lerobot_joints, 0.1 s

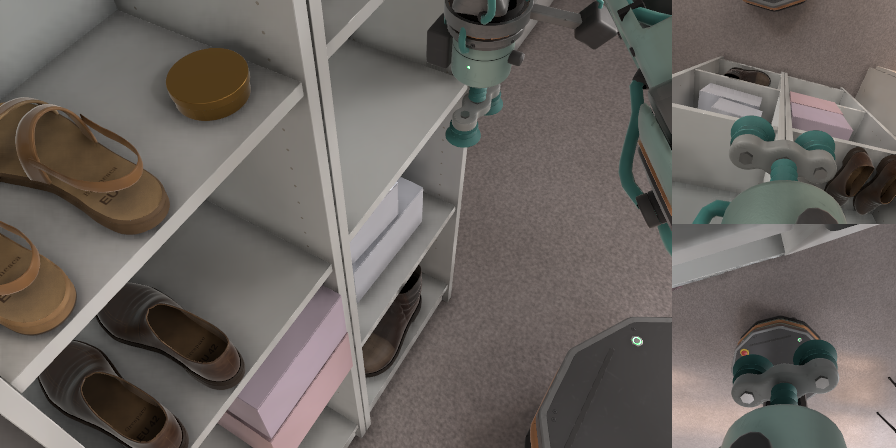R joints 150 14 47 93 66 -57 -22, 506 -156 570, 0 0 -100, 0 -100 0, 40. L joints 157 21 56 104 74 -58 -18, 430 160 607, 0 0 -100, 0 100 0, 40. Torso joints 431. Camera 256 593 1062, 39 -46 -80, -83 -55 -8
{"right_j1.pos": 150.5, "right_j2.pos": 13.9, "right_j3.pos": 47.0, "right_j4.pos": 93.0, "right_j5.pos": 65.7, "right_j6.pos": -56.6, "right_j7.pos": -21.5, "right_grip.pos": 100, "left_j1.pos": 157.3, "left_j2.pos": 21.0, "left_j3.pos": 56.5, "left_j4.pos": 103.8, "left_j5.pos": 74.0, "left_j6.pos": -58.4, "left_j7.pos": -18.0, "left_grip.pos": 100, "t1.pos": 431.0}

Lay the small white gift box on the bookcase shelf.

{"right_j1.pos": 150.5, "right_j2.pos": 13.9, "right_j3.pos": 47.0, "right_j4.pos": 93.0, "right_j5.pos": 65.7, "right_j6.pos": -56.5, "right_j7.pos": -21.5, "right_grip.pos": 100, "left_j1.pos": 157.3, "left_j2.pos": 21.0, "left_j3.pos": 56.5, "left_j4.pos": 103.9, "left_j5.pos": 74.0, "left_j6.pos": -58.4, "left_j7.pos": -18.0, "left_grip.pos": 100, "t1.pos": 431.0}
